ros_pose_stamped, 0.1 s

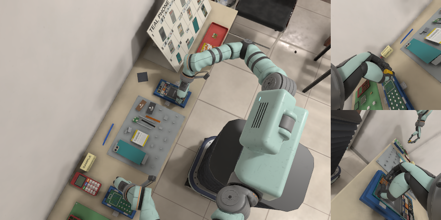R 427 -119 12, 0 12 -99, 5 99 12, 6, tips 15 25 91, 15 51 92, 5 37 62. L 474 337 120, 0 0 -100, -100 1 0, 5, tips 12 -30 105, 20 -48 105, 5 -48 105. Base. Camera 309 306 1257, 13 -26 -96, -91 -42 0
right_pose: {position: {x: 0.4271, y: -0.1193, z: 0.0119}, orientation: {x: -0.023, y: -0.998, z: -0.060, w: 0.001}}
right_gripper: {position: 0.0062}
right_thumb: {thumb_x: 0.0146, thumb_y: 0.0248, thumb_z: 0.0907}
right_index: {index_x: 0.0150, index_y: 0.0505, index_z: 0.0917}
right_middle: {middle_x: 0.0053, middle_y: 0.0367, middle_z: 0.0624}
left_pose: {position: {x: 0.4737, y: 0.3372, z: 0.1203}, orientation: {x: 0.704, y: -0.710, z: 0.000, w: 0.002}}
left_gripper: {position: 0.0048}
left_thumb: {thumb_x: 0.0115, thumb_y: -0.0304, thumb_z: 0.1047}
left_index: {index_x: 0.0200, index_y: -0.0478, index_z: 0.1054}
left_middle: {middle_x: 0.0055, middle_y: -0.0478, middle_z: 0.1054}
base: {forward: 0.0000, left: 0.0000, turn_left: 0.000}

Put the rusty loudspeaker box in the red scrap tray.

right_pose: {position: {x: 0.4273, y: -0.1188, z: 0.0116}, orientation: {x: -0.023, y: -0.998, z: -0.061, w: 0.001}}
right_gripper: {position: 0.0021}
right_thumb: {thumb_x: 0.0146, thumb_y: 0.0268, thumb_z: 0.0902}
right_index: {index_x: 0.0155, index_y: 0.0477, index_z: 0.0913}
right_middle: {middle_x: 0.0052, middle_y: 0.0361, middle_z: 0.0625}
left_pose: {position: {x: 0.4738, y: 0.3374, z: 0.1202}, orientation: {x: 0.704, y: -0.710, z: 0.000, w: 0.002}}
left_gripper: {position: 0.0000}
left_thumb: {thumb_x: 0.0149, thumb_y: -0.0484, thumb_z: 0.0977}
left_index: {index_x: 0.0169, index_y: -0.0331, index_z: 0.0986}
left_middle: {middle_x: 0.0054, middle_y: -0.0425, middle_z: 0.1032}
